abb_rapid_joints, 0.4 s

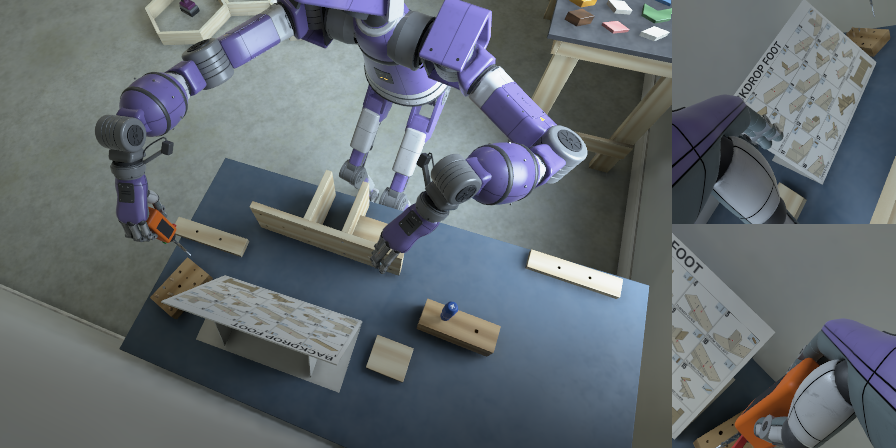R joints 116 24 -59 41 73 -72 -13, 729 -206 332, 2 -1 -100, 91 43 1, 33, tips 23 23 124, 15 73 125, 3 70 125, -12 70 121. L joints 88 71 -40 113 82 -78 13, 497 284 312, 0 0 -100, -91 42 0, 96, tips 15 12 123, 21 -106 124, 4 -107 125, -13 -107 121. Torso joints 425. Base. Camera 825 409 1194, -31 -28 -91, -52 85 -8
T_ROB_R: MoveAbsJ [116.3,24.3,-59.4,41.2,73.2,-72.2,-12.6], vmax, fine, tool0;
T_ROB_R: g_MoveTo 33.2;
T_ROB_R: Set_thumb [22.6,23.3,123.8];
T_ROB_R: Set_index [15.1,72.8,125.0];
T_ROB_R: Set_middle [3.3,70.4,125.3];
T_ROB_R: Set_ring [-12.2,69.9,120.6];
T_ROB_L: MoveAbsJ [87.6,70.5,-39.9,113.1,81.6,-78.3,12.7], vmax, fine, tool0;
T_ROB_L: g_MoveTo 96.0;
T_ROB_L: Set_thumb [14.8,11.7,123.1];
T_ROB_L: Set_index [21.2,-106.0,124.1];
T_ROB_L: Set_middle [4.1,-106.8,125.0];
T_ROB_L: Set_ring [-12.8,-107.1,121.4];
Set_torso [424.9];
Set_base [0.0,0.0,0.0];

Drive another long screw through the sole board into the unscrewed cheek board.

T_ROB_R: MoveAbsJ [116.4,24.3,-59.4,41.3,73.2,-72.2,-12.5], vmax, fine, tool0;
T_ROB_R: g_MoveTo 18.5;
T_ROB_R: Set_thumb [23.0,73.4,96.3];
T_ROB_R: Set_index [20.5,38.1,112.1];
T_ROB_R: Set_middle [5.1,53.2,118.2];
T_ROB_L: MoveAbsJ [87.5,70.6,-39.9,113.1,81.6,-78.2,12.6], vmax, fine, tool0;
T_ROB_L: Set_thumb [14.9,11.4,123.0];
T_ROB_L: Set_index [21.1,-105.4,124.1];
T_ROB_L: Set_middle [4.0,-106.8,125.0];
T_ROB_L: Set_ring [-12.8,-107.3,121.4];
Set_base [-68.5,-63.8,5.6];
